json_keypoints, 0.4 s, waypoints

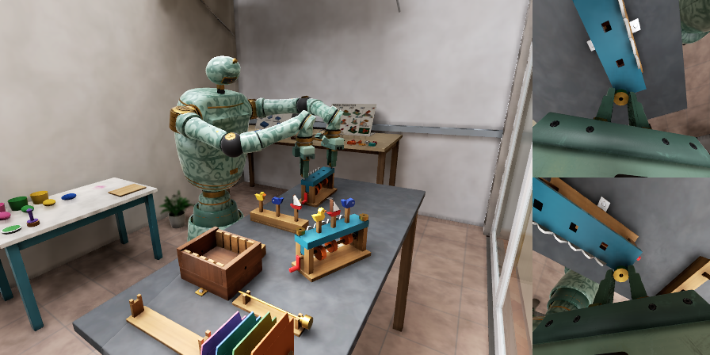R 596 -63 134, -1 1 -100, 73 -68 -1, 24. L 629 137 133, -1 0 -100, -84 55 0, 23. Base. Camera 1153 -1115 503, -55 78 -31, 82 57 -4
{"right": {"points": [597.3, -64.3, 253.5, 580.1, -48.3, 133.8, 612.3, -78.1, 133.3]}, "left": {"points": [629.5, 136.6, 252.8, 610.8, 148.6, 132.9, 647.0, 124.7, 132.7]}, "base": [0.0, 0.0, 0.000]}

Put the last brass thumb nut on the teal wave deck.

{"right": {"points": [597.6, -64.3, 248.4, 589.0, -56.3, 128.5, 604.0, -70.1, 128.3]}, "left": {"points": [629.6, 136.3, 247.8, 620.7, 141.8, 127.9, 637.4, 130.8, 127.8]}, "base": [0.0, 0.2, 0.000]}
